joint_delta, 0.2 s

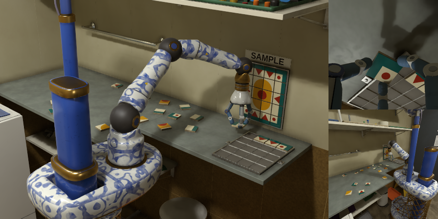R joints -14 48 -47 77 30 72 41, 574 -139 58, -9 -6 -99, 27 -96 4, 51, tips 0 -30 146, 31 18 146, -30 17 146. Torso joints 512. Base. Camera -816 -1154 838, 63 67 -39, 73 -68 1

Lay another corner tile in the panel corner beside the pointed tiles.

R562545496421518532551485t500503499i488497497m510497498
